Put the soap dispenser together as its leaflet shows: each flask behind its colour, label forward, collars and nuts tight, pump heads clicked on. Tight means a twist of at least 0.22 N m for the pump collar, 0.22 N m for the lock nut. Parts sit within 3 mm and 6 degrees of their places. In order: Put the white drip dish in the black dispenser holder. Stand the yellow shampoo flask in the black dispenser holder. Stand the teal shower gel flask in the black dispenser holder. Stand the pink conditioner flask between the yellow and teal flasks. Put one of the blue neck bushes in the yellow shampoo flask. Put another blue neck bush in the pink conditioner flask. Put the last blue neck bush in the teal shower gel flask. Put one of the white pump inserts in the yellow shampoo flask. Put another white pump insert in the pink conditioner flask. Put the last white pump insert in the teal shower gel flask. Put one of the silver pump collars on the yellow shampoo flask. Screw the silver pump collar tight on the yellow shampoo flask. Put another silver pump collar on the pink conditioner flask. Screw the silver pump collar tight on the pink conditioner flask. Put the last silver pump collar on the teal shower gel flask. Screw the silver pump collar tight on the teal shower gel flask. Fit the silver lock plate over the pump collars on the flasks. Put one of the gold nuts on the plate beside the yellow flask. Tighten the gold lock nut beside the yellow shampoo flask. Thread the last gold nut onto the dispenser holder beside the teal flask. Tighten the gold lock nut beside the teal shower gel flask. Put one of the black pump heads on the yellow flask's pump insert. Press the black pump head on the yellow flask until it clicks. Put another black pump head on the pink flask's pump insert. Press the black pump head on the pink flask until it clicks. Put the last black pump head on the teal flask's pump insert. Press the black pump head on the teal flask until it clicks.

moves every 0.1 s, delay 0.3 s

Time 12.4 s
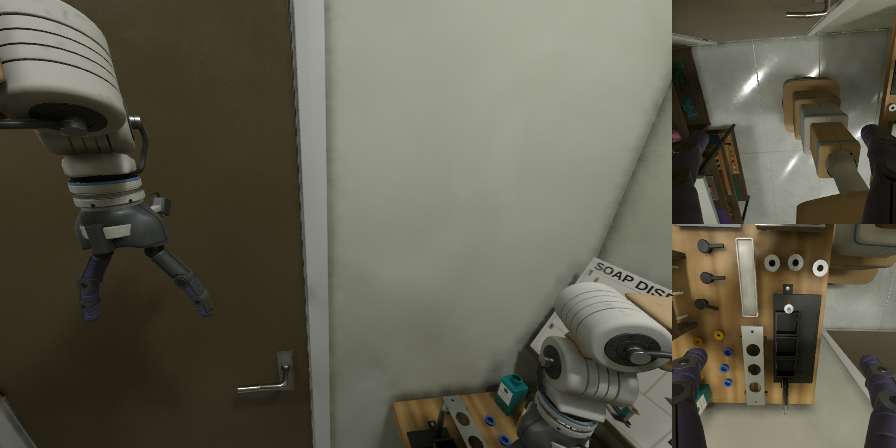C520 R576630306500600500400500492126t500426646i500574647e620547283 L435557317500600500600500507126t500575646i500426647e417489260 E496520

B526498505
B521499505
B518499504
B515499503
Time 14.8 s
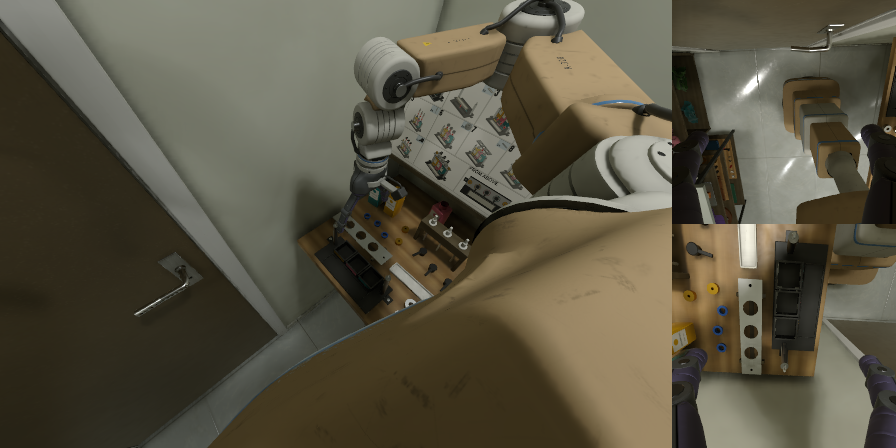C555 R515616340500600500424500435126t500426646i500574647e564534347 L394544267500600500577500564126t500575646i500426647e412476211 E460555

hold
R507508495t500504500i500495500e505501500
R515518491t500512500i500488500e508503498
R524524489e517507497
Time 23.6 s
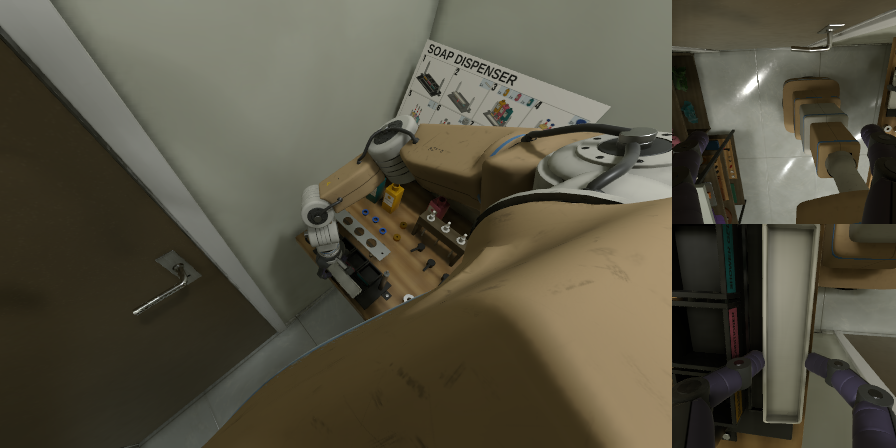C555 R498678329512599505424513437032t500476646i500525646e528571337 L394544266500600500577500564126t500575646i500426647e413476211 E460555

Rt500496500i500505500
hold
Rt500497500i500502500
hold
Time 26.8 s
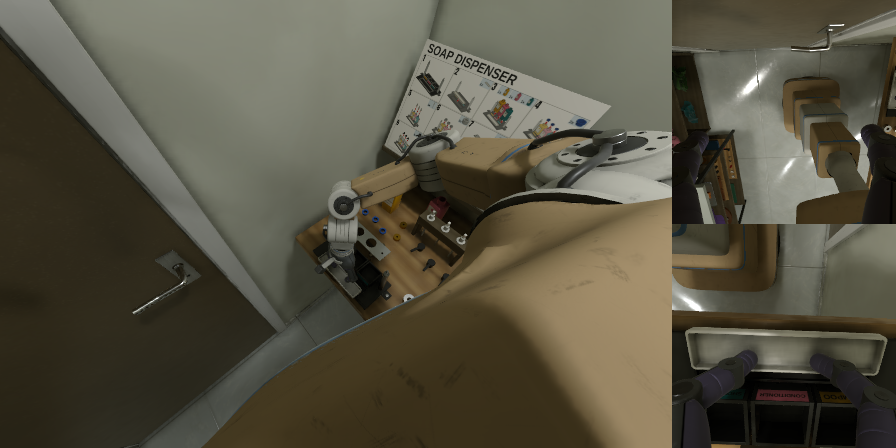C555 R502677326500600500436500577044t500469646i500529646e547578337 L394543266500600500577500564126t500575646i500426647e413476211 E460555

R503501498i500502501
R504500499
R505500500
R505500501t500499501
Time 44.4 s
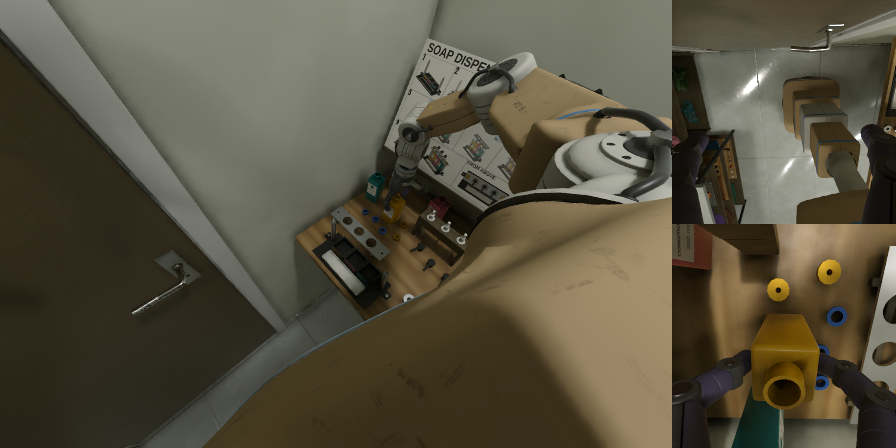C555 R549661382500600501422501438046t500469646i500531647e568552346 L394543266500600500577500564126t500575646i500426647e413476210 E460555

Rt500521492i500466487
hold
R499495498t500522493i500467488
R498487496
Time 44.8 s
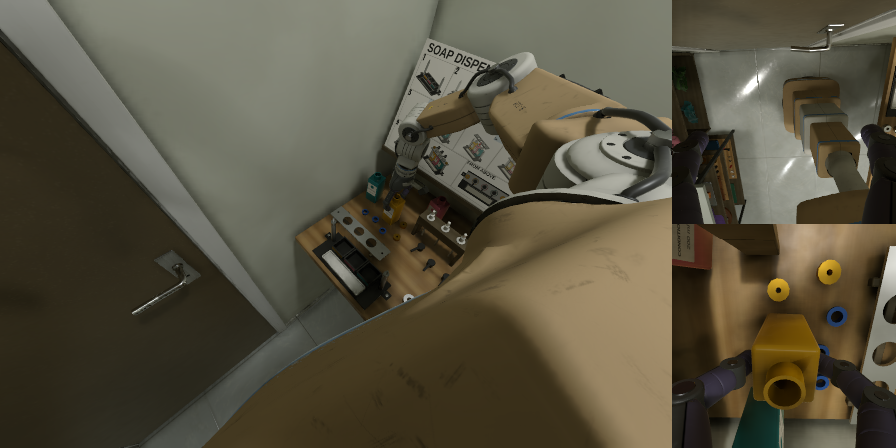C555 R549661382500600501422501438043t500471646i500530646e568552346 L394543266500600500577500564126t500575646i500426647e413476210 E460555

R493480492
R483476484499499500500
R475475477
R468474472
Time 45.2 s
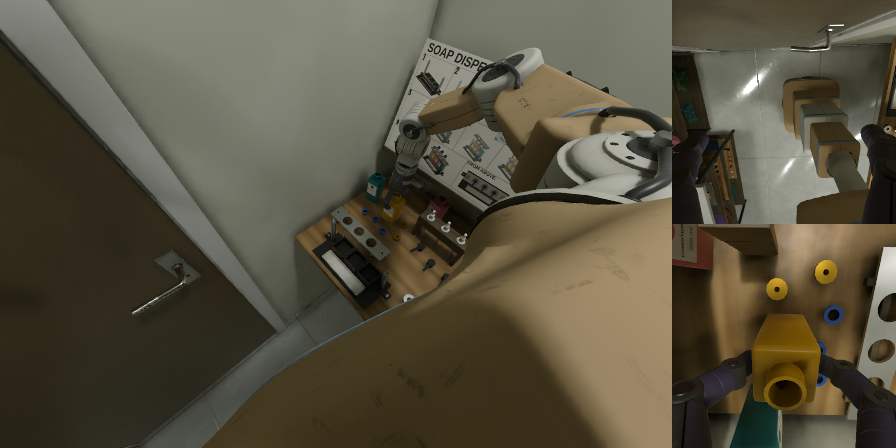C555 R548657380500600501422501438042t500471646i500530646e570549345 L394543266500600500577500564126t500575646i500426647e413476210 E460555

R465475470500499500500
R464478468
R463481468499499500500
R463485468e476494506
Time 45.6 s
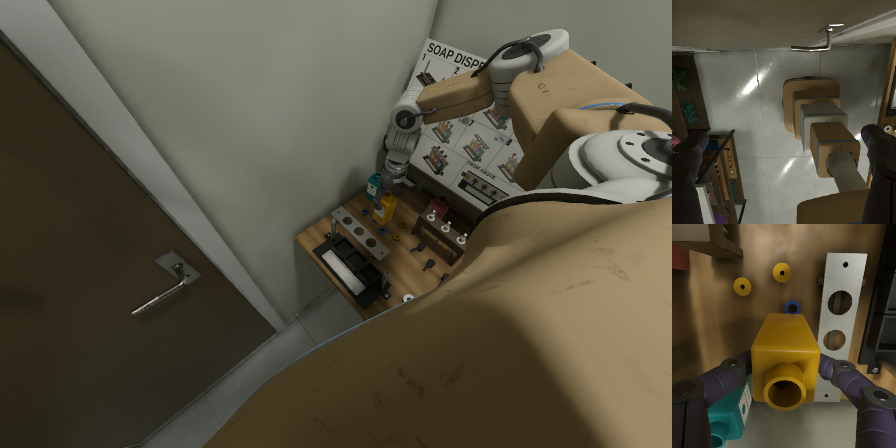C555 R535647370500600501422501437042t500471646i500530646e571544346 L393543266500600500577500564126t500575646i500426647e413476210 E460555

R461489467
R462495467
R464502470
R472511478
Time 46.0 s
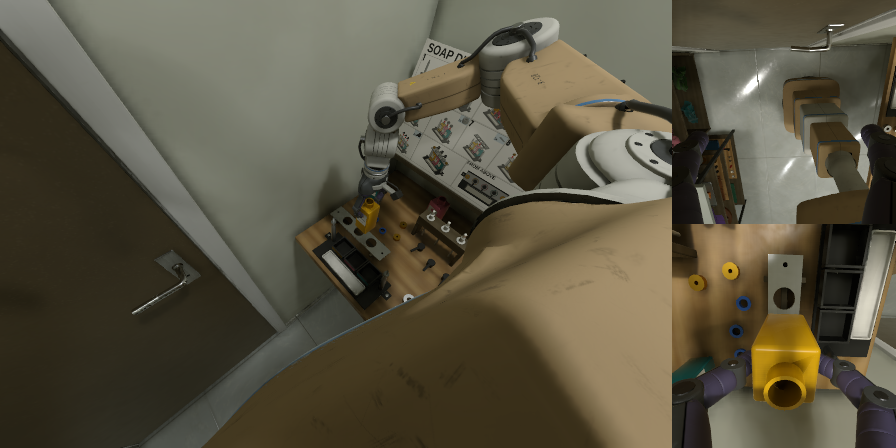C555 R521641358500600501423501436042t500471646i500530646e566542347 L394543266500600500577500564126t500575646i500426647e413476211 E460555

R479517486
R490520494
R497517500
R500509501
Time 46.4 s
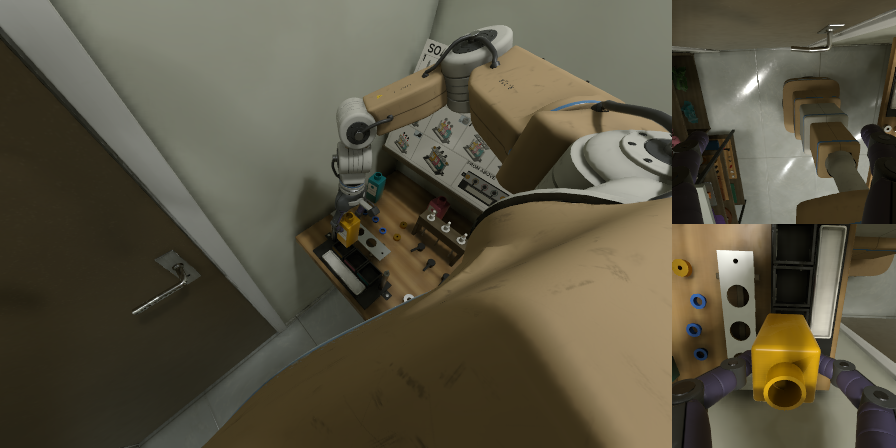C555 R507645348500600500423500436042t500471646i500530646e553544349 L394543266500600500577500564126t500575646i500426647e413476211 E460555

hold
hold
hold
R500499498
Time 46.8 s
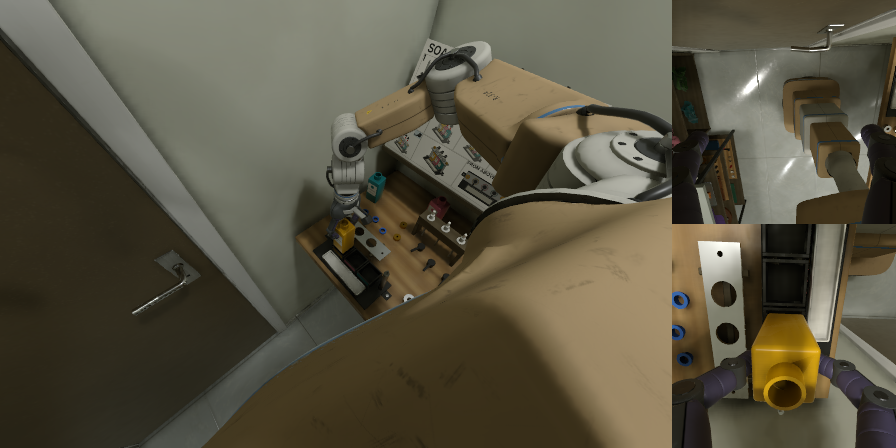C555 R505651348500600500423500436042t500471646i500530646e549549348 L394543266500600500577500564126t500575646i500426647e413476210 E460555

R500501498
R501503499
R501503499
R501503499
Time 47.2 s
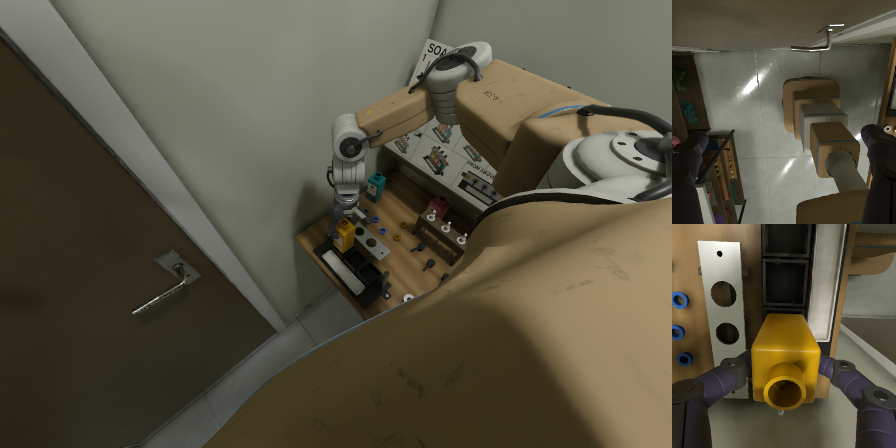C555 R505651348500600500423500436042t500471646i500530646e549549348 L394543266500600500577500564126t500575646i500426647e413476211 E460555

R500502499
R500501499
R500500498
R500500498
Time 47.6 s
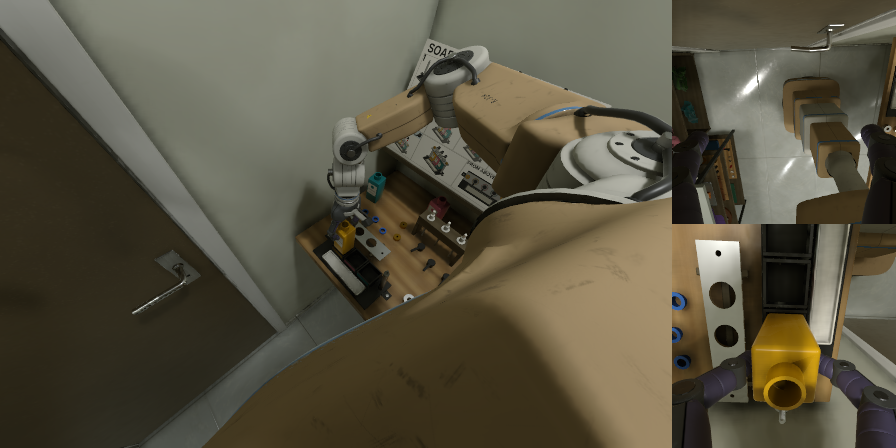C555 R505653348500600500423500436042t500471646i500530646e548550348 L394543266500600500577500564126t500575646i500426647e413476211 E460555

R500501498
R500502499
R500503499
R500503498
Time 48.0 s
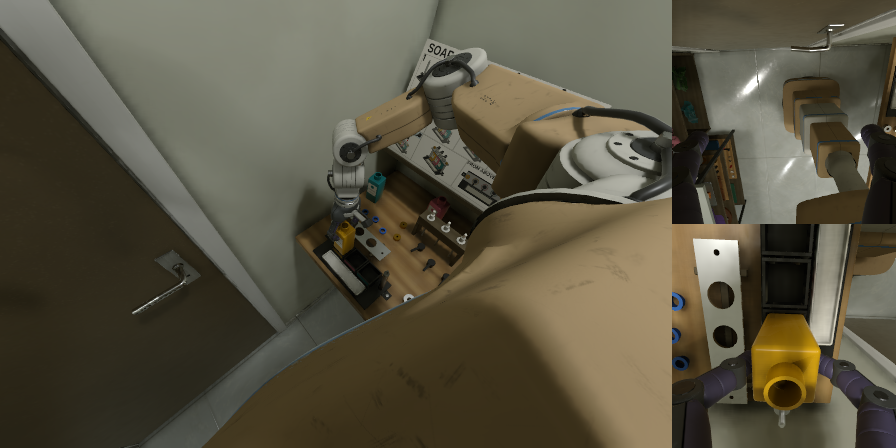C555 R505654348500600500423500436042t500471646i500530646e548551348 L394543266500600500577500564126t500575646i500426647e413476211 E460555

R500503498
R500503499
R500503499
R500504498
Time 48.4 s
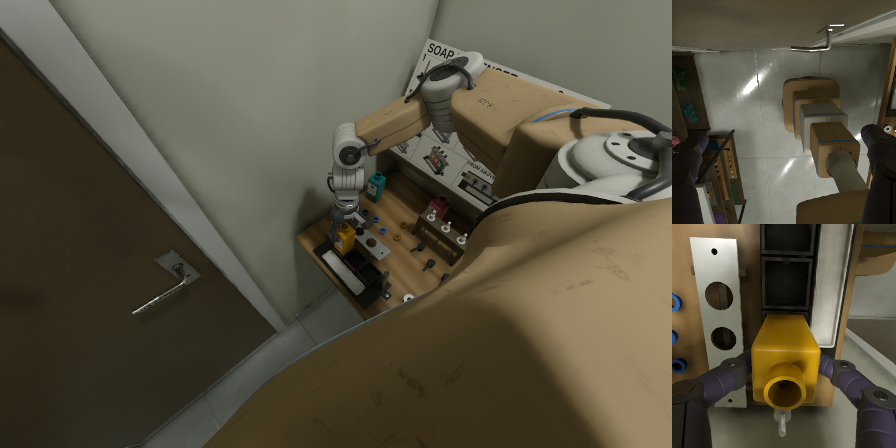C555 R505656348500600500423500436042t500471646i500530646e548552348 L394543266500600500577500564126t500575646i500426647e413476211 E460555

R500504498e495502499
R500503498e495501499
R500503499e496502499
R500502499
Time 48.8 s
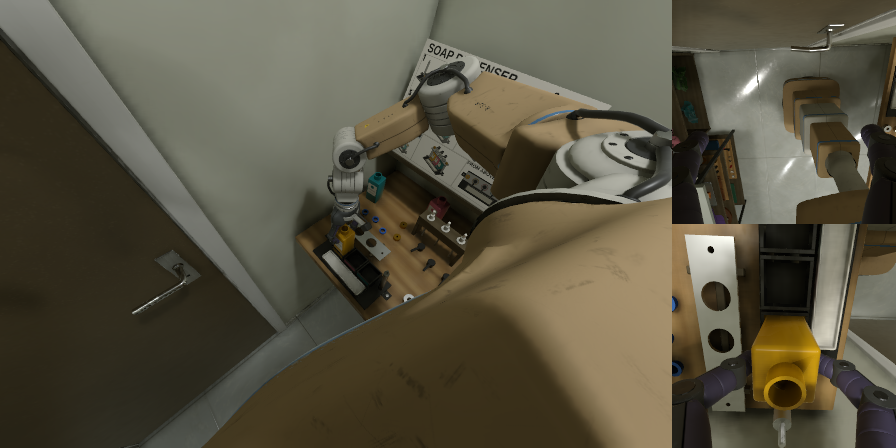C555 R505659348500600500423500436042t500471646i500530646e547553347 L394543266500600500577500564126t500575646i500426647e413476211 E460555

R500498499
hold
hold
hold
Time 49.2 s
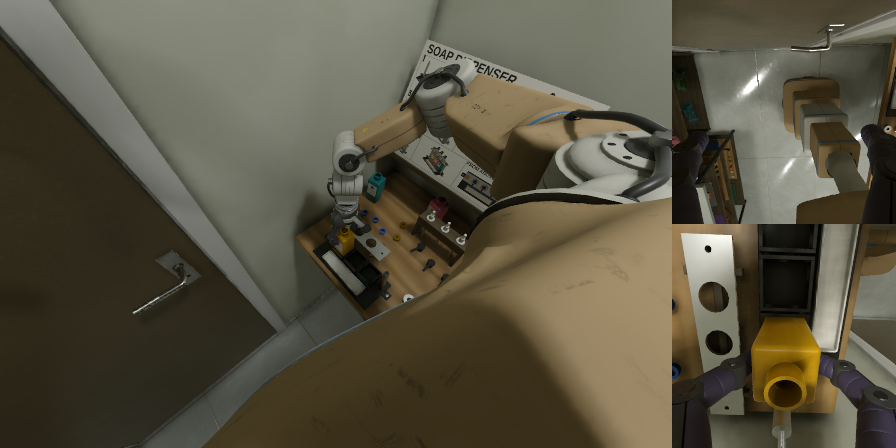C555 R505660348500600500423500436042t500471646i500530646e546554347 L394544266500600500577500564126t500575646i500426647e413476211 E460555

hold
hold
Rt500520494i500470490
Rt500509498i500486497
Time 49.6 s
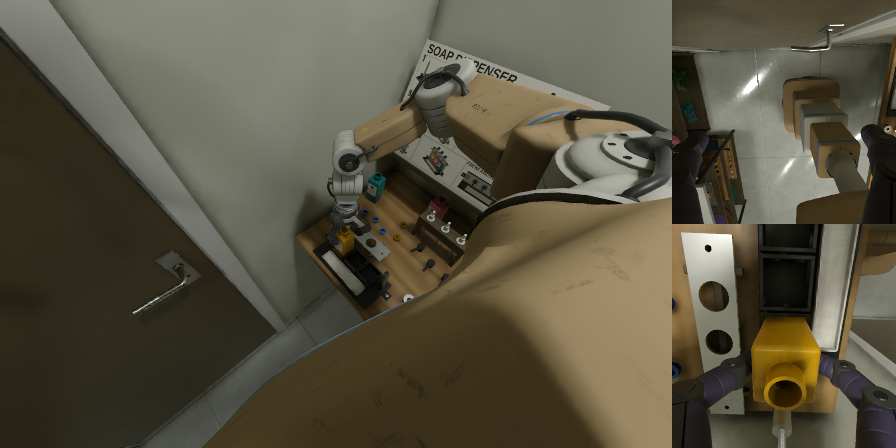C555 R505660348500600500423500436042t500471646i500530646e546554347 L394544266500600500577500564126t500575646i500426647e413476211 E460555

Rt500499500i500501500
Rt500497500i500502500
Rt500496500i500504500
Rt500497500i500503500
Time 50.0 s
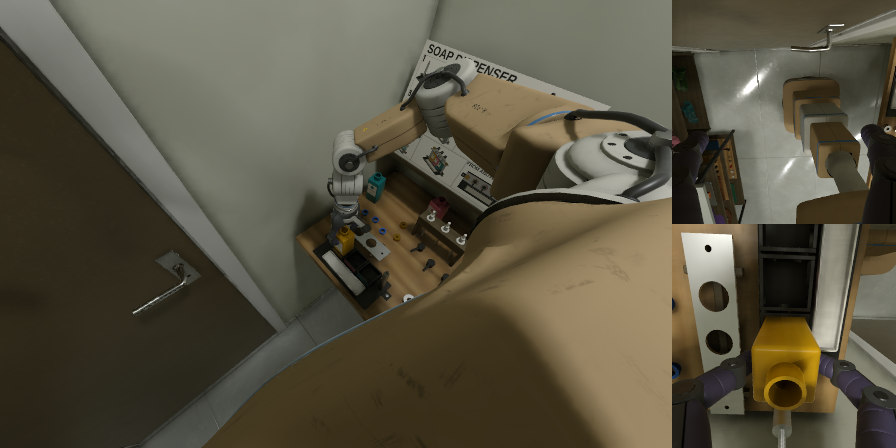C555 R505660348500600500423500436044t500471646i500530646e546554347 L394544266500600500577500564126t500575646i500426647e413476211 E460555

hold
Rt500498500
R501498498t500498500
R501491498
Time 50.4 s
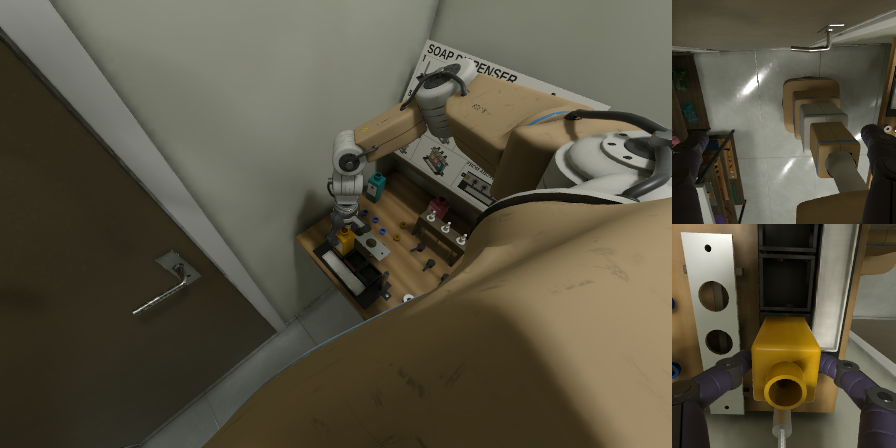C555 R505660348500600500423500436051t500467646i500534646e546554347 L394544266500600500577500564126t500575646i500426647e413476210 E460555

R500481499
R500474499
R501472498
R503472502502503499500
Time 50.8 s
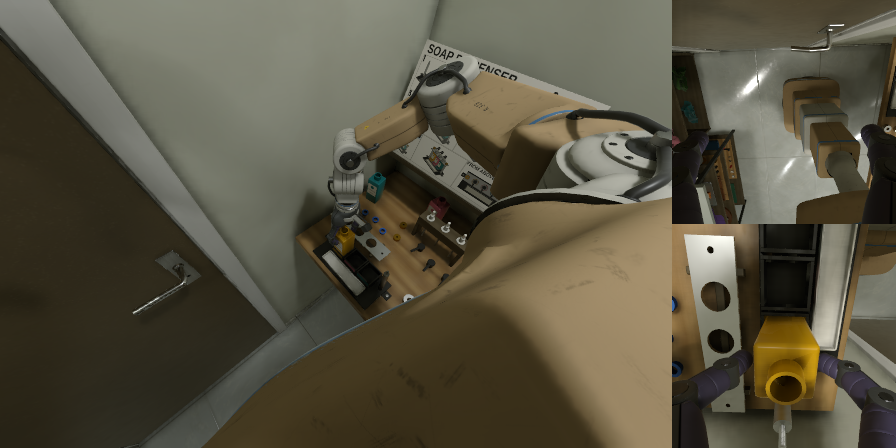C555 R505658348500600500423500436053t500465646i500534646e547553347 L394544266500600500577500564126t500575646i500426647e413476210 E460555

R506473508506507499500
R511476518509510500500
R517481527510512500500
R520486532511513500500
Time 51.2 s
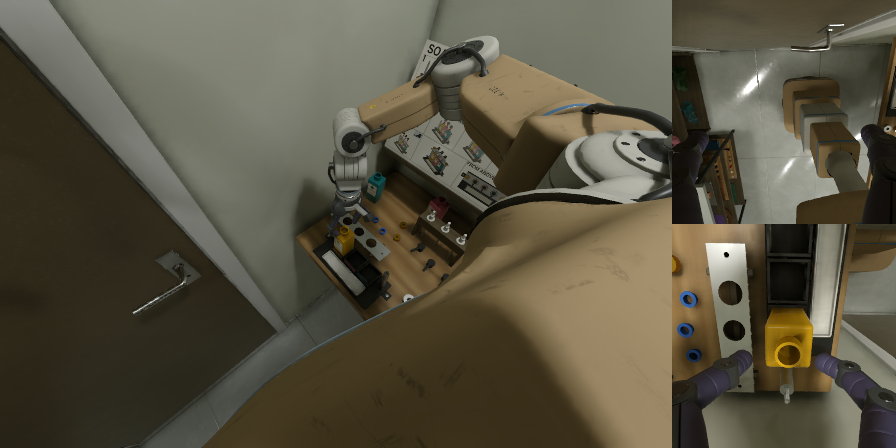C555 R507645350500600504420503440053t500465646i500534646e551546349 L394544266500600500577500564126t500575646i500426647e413476211 E460555

R521489534512514501500
R521492534512514502500e514494499
R521494534512513503500
R521496534512513503500
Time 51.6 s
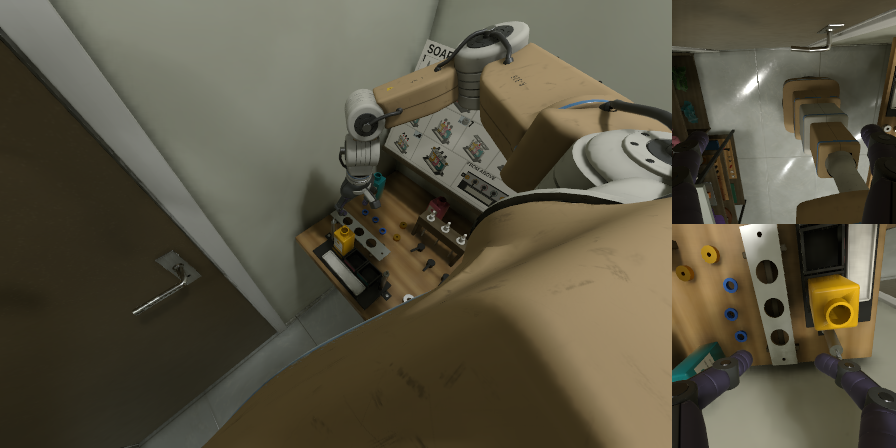C555 R514639362501598518411509455053t500465646i500534646e557543349 L394544266500600500577500564126t500575646i500426647e413476211 E460555

R522498534512513503500
R522499535513513504500
R521501534513513505500
R519504534512512506500
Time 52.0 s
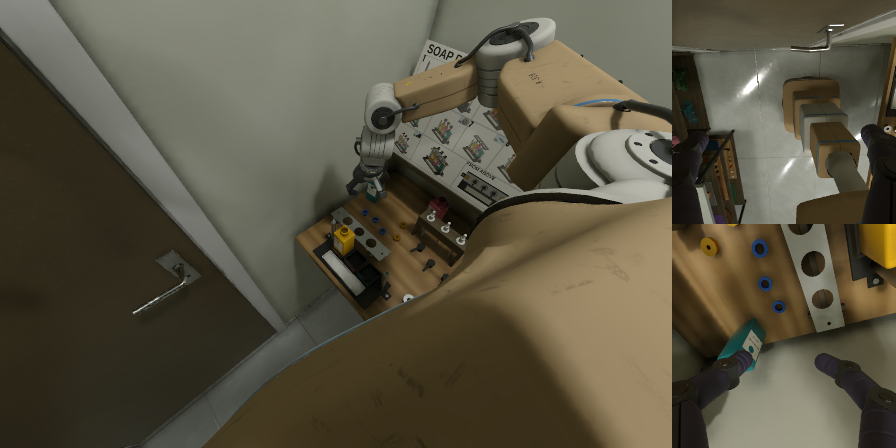C555 R523638378503594534404511476053t500465646i500534646e565542348 L394544266500600500577500564126t500575646i500426647e413476210 E460555

R519507533512511506500
R516509527511510505500
R511511520509508505500
R505508511506504503500
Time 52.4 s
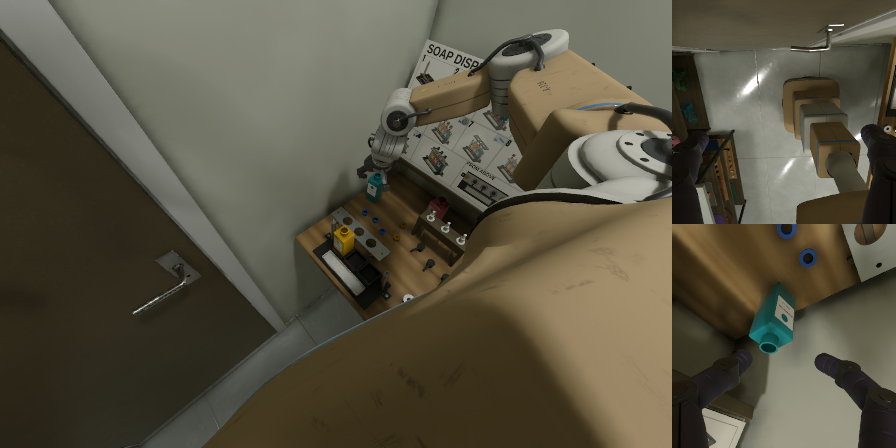C555 R532639395504587550400506497053t500465646i500534646e571544346 L394544266500600500577500564126t500575646i500426647e413476210 E460555

R501503503503501501500
hold
hold
R499506501501501501500t500502500i500498500e491503502
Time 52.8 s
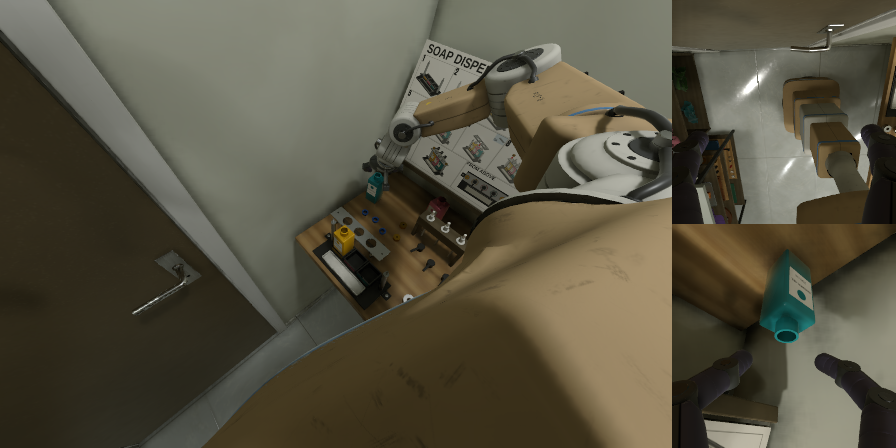C555 R536644403505581558400501507053t500465646i500534646e572548345 L394544266500600500577500564126t500575646i500426647e412476210 E460555

R498513505t500505500i500495500
R498515505
R500514503t500505500i500495500
R500511502500500501500t500504500i500495500
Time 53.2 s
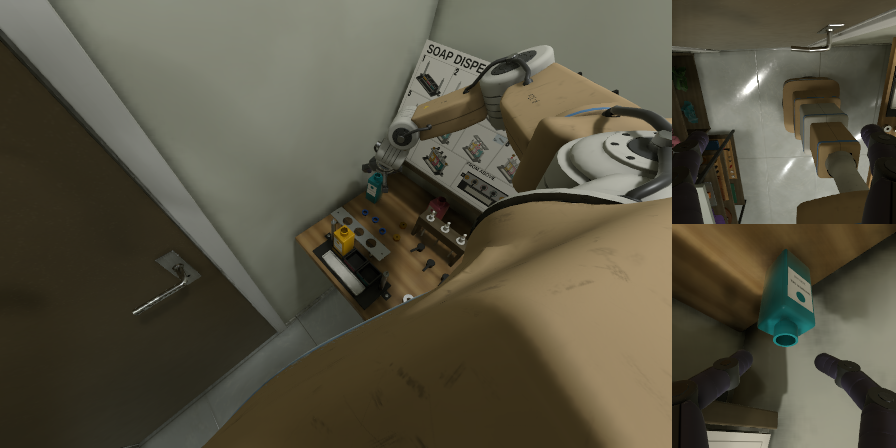C555 R536646404505581559400500508052t500466646i500534646e571549345 L394544266500600500577500564126t500575646i500426647e412476210 E460555

R501508501
R500503500t500510498i500486497
Rt500504499i500495499
Rt500511497i500485495
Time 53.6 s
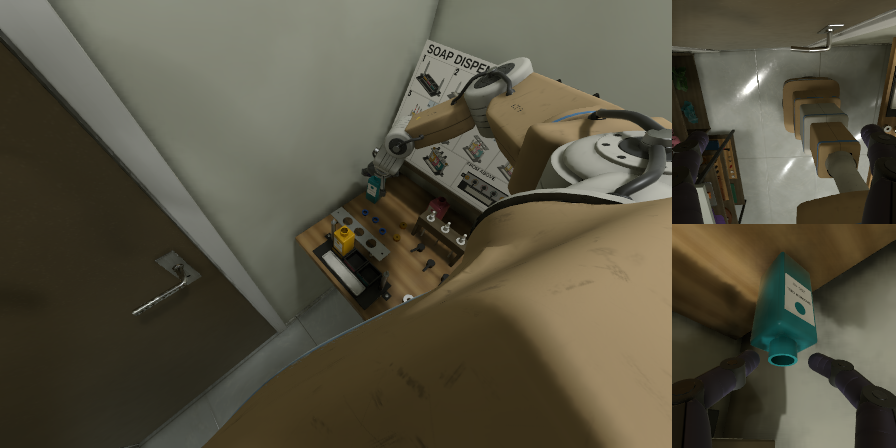C555 R536653406505581559400499508040t500472646i500528646e567553345 L394544266500600500577500564126t500575646i500426647e412476210 E460555

Rt500496502i500506502
Rt500501502i500499502
Rt500504499i500494499
Rt500515495i500479492
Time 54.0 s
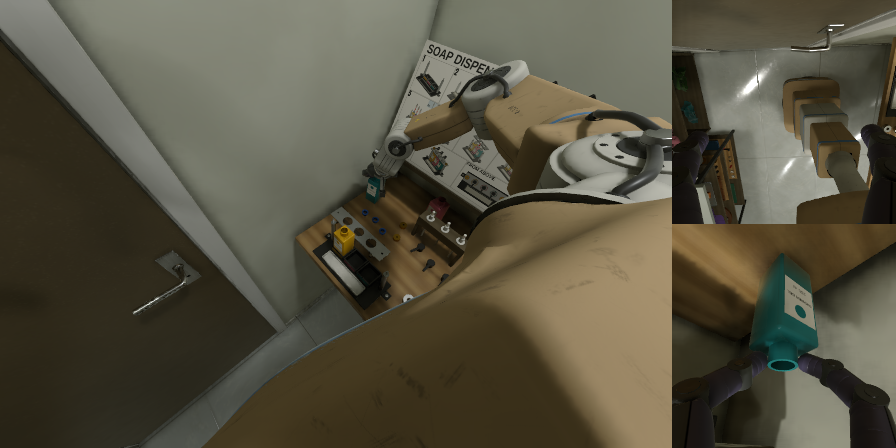C555 R536654406504581559400499508023t500479645i500518644e566554345 L394544266500600500577500564126t500575646i500426647e412476210 E460555

Rt500522491i500469486
Rt500520492i500472487
R500496498
R501495496500501499500i500472487
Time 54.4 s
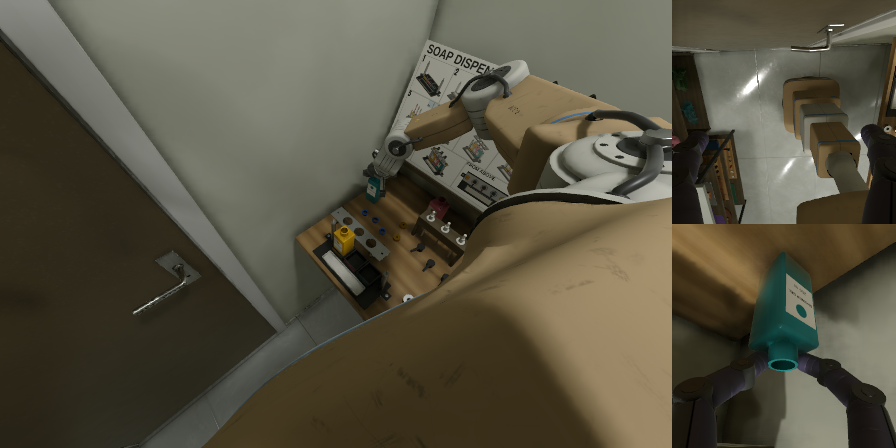C555 R536653407504581559400499508021t500480645i500517645e566554345 L394544266500600500577500564126t500575646i500426647e412476210 E460555

R503495492500502499500
R504495487500503500500
R504496485501506500500
R505497484500509500500
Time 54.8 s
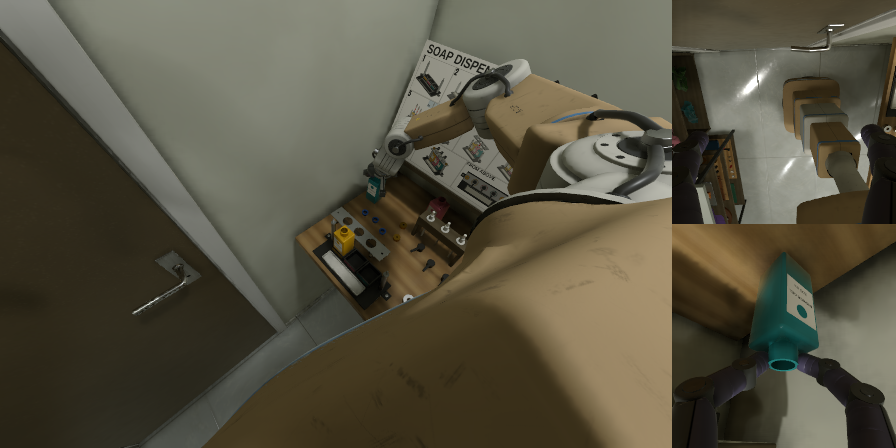C555 R536653406505581559400500509019t500481645i500517645e566554345 L394544266500600500577500564126t500575646i500426647e412476210 E460555

R504498483500511500500
R504498483500511499500
R503499483500509499500
R502500483500508500500
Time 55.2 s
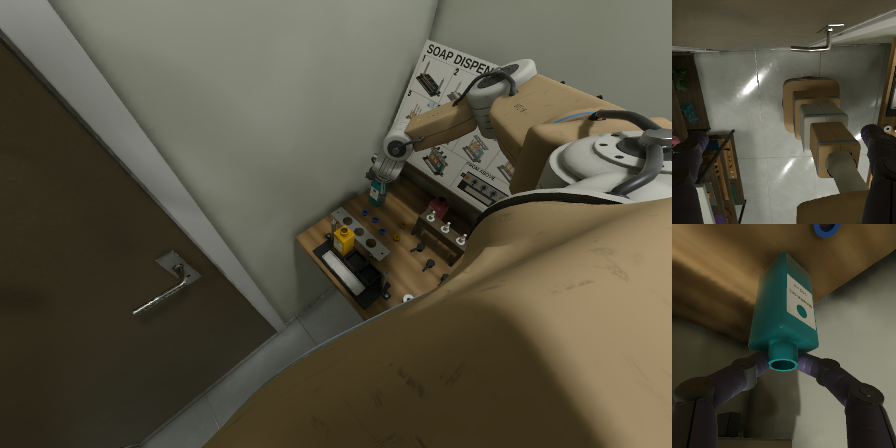C555 R538652399512581558402499522019t500481645i500517645e567554345 L394544266500600500577500564126t500575646i500426647e412476210 E460555

R502500486
R502501490500502500500
R501501495
R500501497
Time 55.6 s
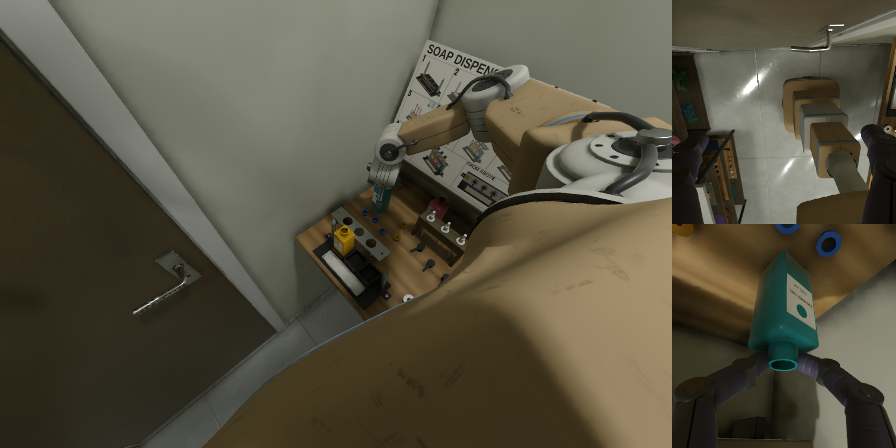C555 R539652393519581556405500532019t500481645i500517645e566555345 L394544266500600500577500564126t500575646i500426647e413476210 E460555

hold
R500499499
hold
hold
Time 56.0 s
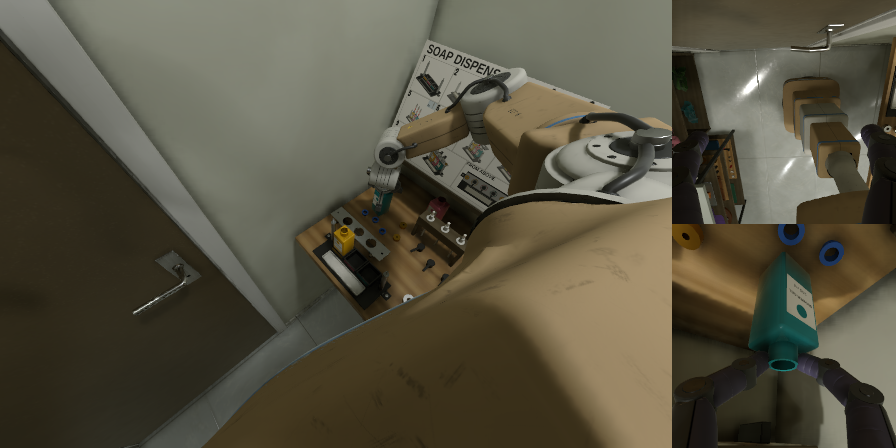C555 R540654391519581556406500533019t500481645i500517645e566556345 L394544266500600500577500564126t500575646i500426647e412476210 E460555

Rt500515495i500478491
Rt500505499i500492498
Rt500499500i500501500
Rt500497500i500503500
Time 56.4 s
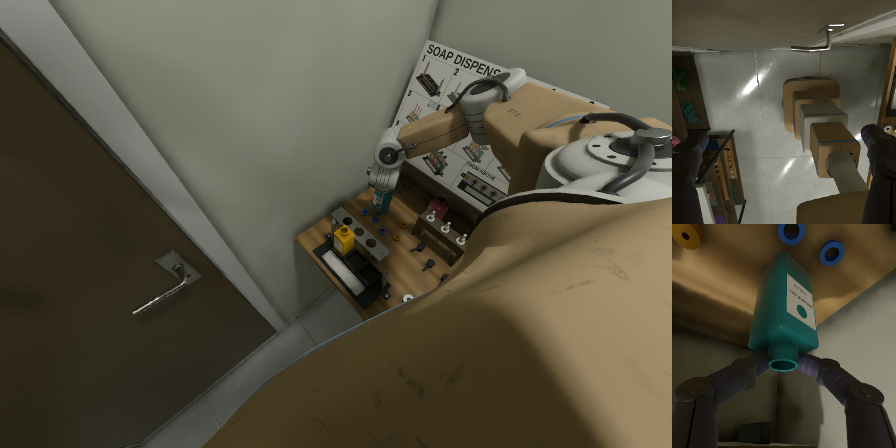C555 R540654392519581556406500533019t500481645i500517645e566557345 L394544266500600500577500564126t500575646i500426647e412476211 E460555

Rt500495500i500505500
Rt500482500i500519500
hold
Rt500489500i500514500
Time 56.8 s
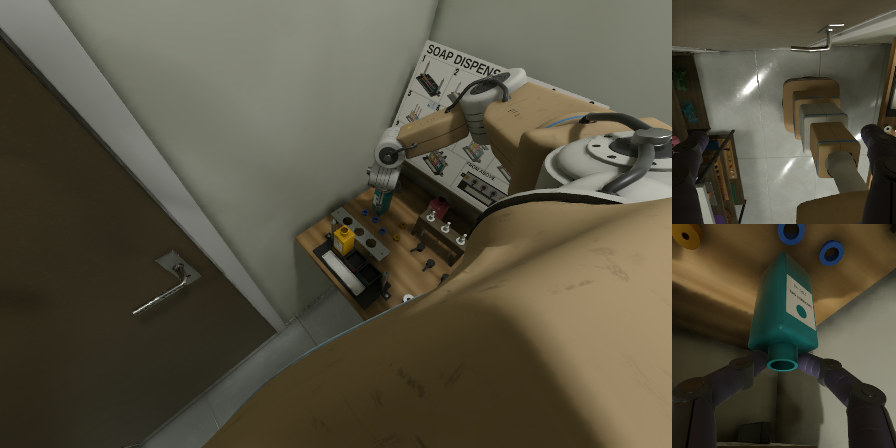C555 R540654392519581556406500533026t500477646i500520646e566557345 L394544266500600500577500564126t500575646i500426647e413476211 E460555

Ri500506500
hold
R500497498
R500490498500499499500e498494502
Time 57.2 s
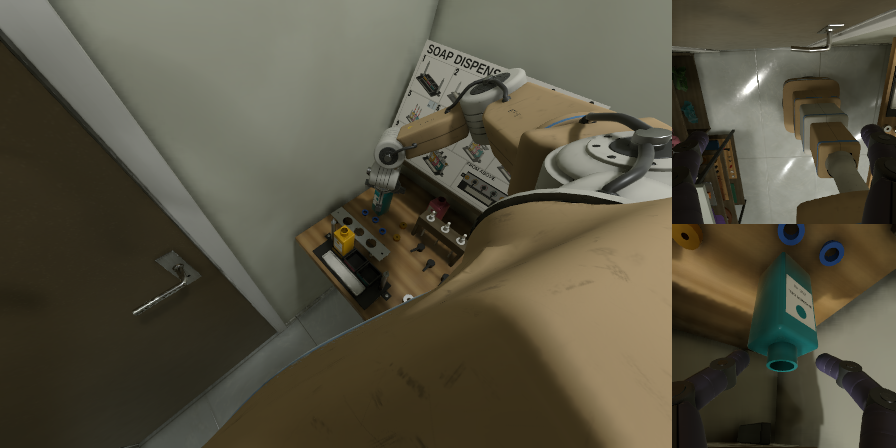C555 R540654392519581556406500533058t500462646i500536646e566557345 L394544266500600500577500564126t500575646i500426647e412476210 E460555

R500483499498497498500
R501484498492489496500
R502487497487480493500
R504490496485475492500
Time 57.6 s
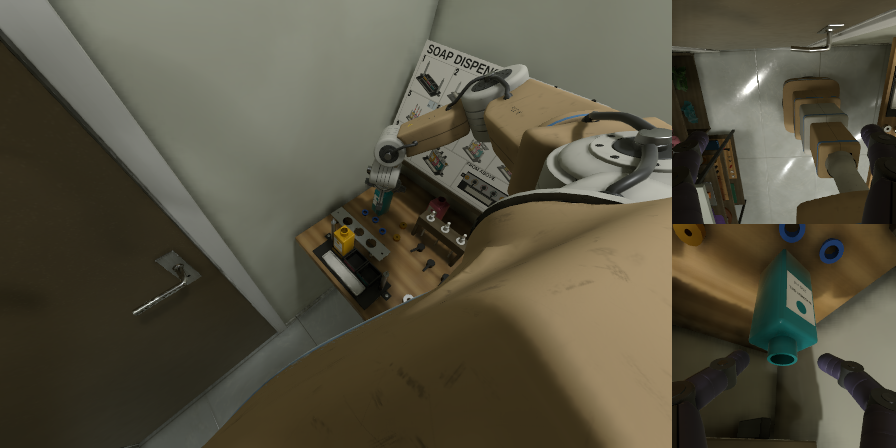C555 R540651392519581556405501532058t500462646i500537646e566555345 L394544266500600500577500564126t500575646i500426647e412476210 E460555

R505492495485473492500
R506496493486473493500
R506498493486472494500
R504501495487473496500
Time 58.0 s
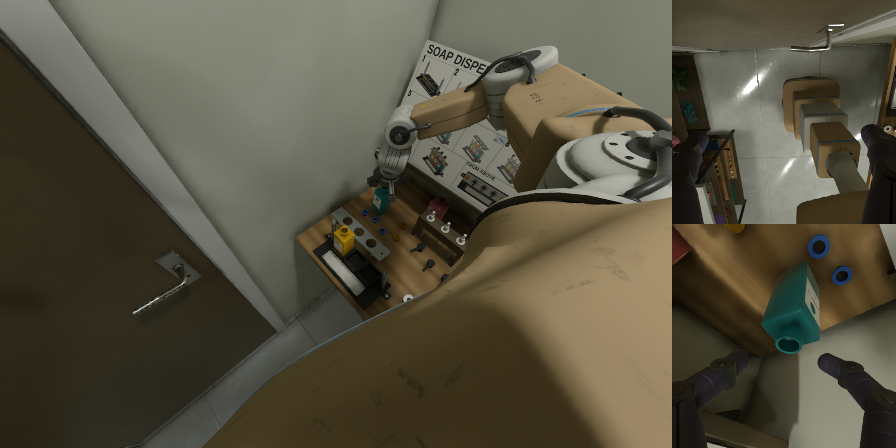C555 R541647390512590543401515495058t500462646i500537646e573548345 L394544266500600500577500564126t500575646i500426647e412476210 E460555

R502503497489475497500
R501502498493485499500
R500499499498494500500
R500498499500499500500
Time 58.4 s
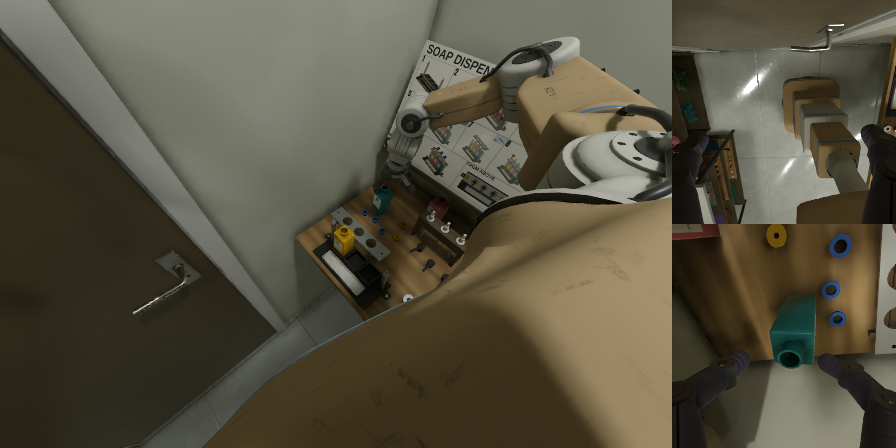C555 R543648388505596529411517458058t500462646i500537646e575546344 L394544266500600500577500564126t500575646i500426647e412476210 E460555

hold
hold
R500501499
R500503499
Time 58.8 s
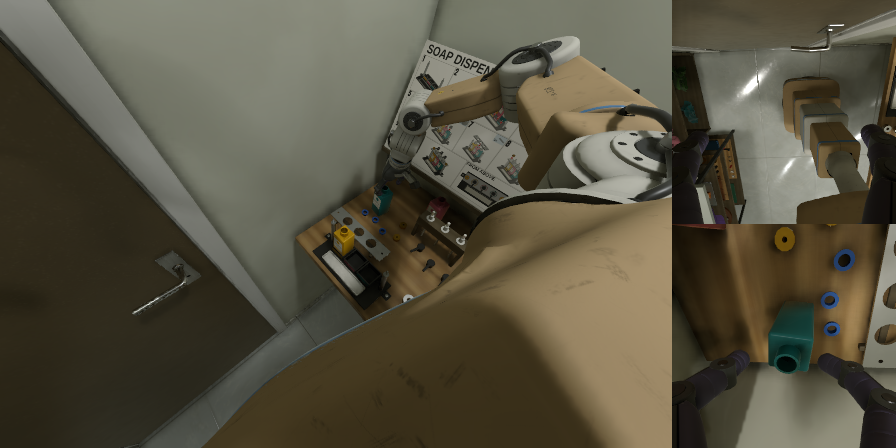C555 R543649388503597526415516449058t500462646i500537646e575546344 L394544266500600500577500564126t500575646i500426647e412476210 E460555

R499504499e491501503
R499503500
R499503500
R499504499
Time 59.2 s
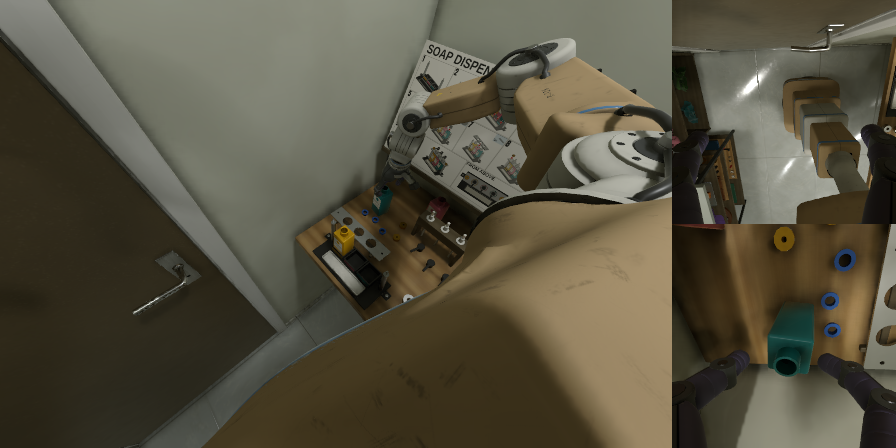C555 R543650388503597526415516449058t500462646i500537646e574547345 L394544266500600500577500564126t500575646i500426647e412476210 E460555

R499504499
R499503500
R499503500500500501500
R499503500499500501500
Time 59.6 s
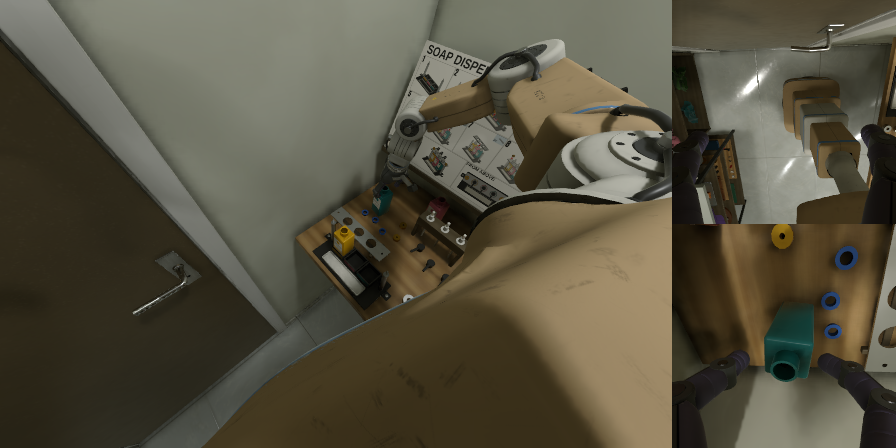C555 R542653389503597526415516450058t500462646i500537646e573547345 L394544266500600500577500564126t500575646i500426647e412476210 E460555

R500503500499500501500
R499504500
R499504500500500501500
R499503499
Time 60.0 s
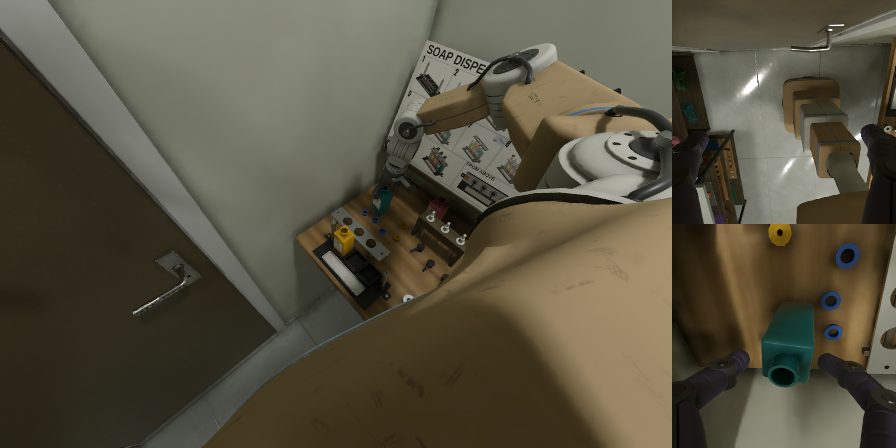C555 R542655390501597525415514449058t500462646i500537646e571549345 L394544266500600500577500564126t500575646i500426647e412476210 E460555

R499503500499500502500
R499503500499501503500
R499503500498501503500
R500504500498500503500
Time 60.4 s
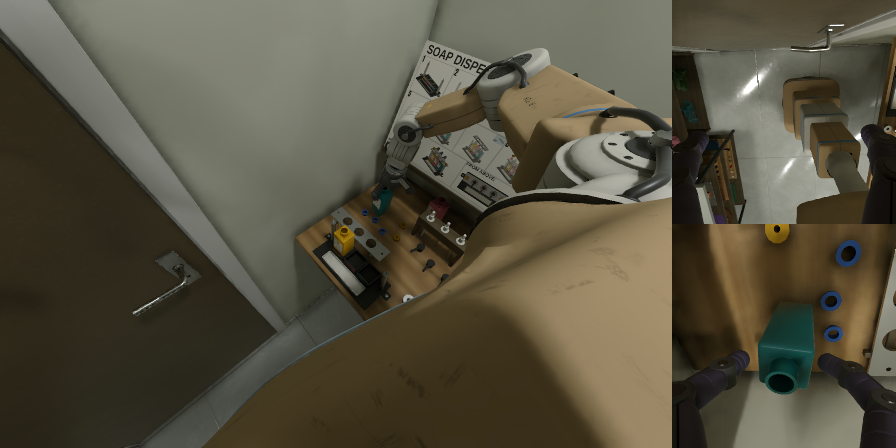C555 R541658390500597524415512449058t500462646i500537646e570551345 L394544266500600500577500564126t500575646i500426647e412476210 E460555

R500504500498499503500
R499503500499500504500
R499503500498500504500
R500503500498500504500
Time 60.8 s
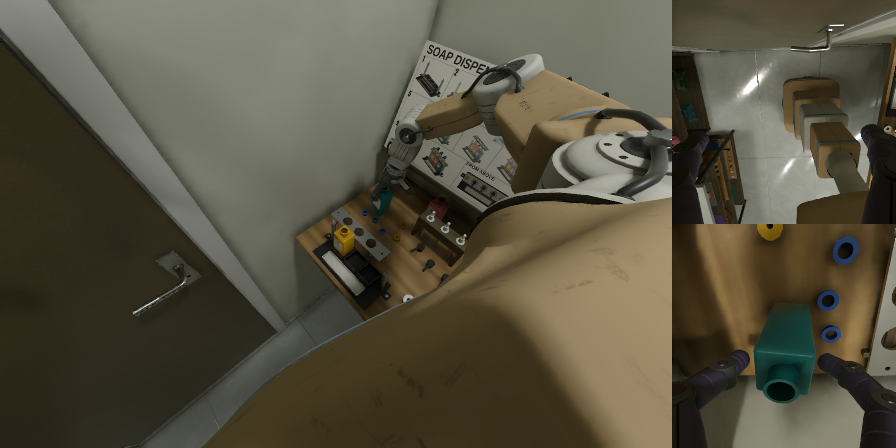C555 R541660391496598521414507449058t500462646i500537646e569552345 L394544266500600500577500564126t500575646i500426647e412476210 E460555

R499502500498500503500
hold
R500499499
hold
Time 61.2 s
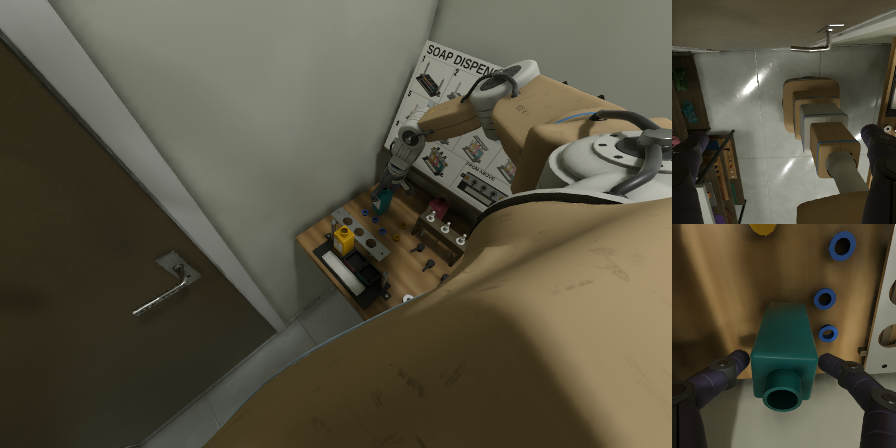C555 R541662392490598518414500449058t500462646i500537646e569554345 L394544266500600500577500564126t500575646i500426647e412476210 E460555

R500498498
Rt500505500i500495500
hold
Rt500505500
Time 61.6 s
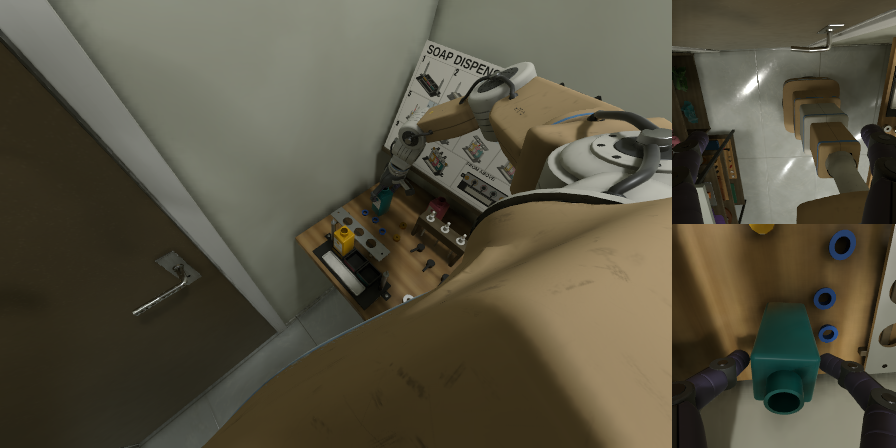C555 R541663392490598517414500449058t500462646i500537646e569555345 L394544266500600500577500564126t500575646i500426647e412476210 E460555

Rt500505500i500495500
Rt500504500i500496500
Rt500505500i500496500
Rt500504499i500494499
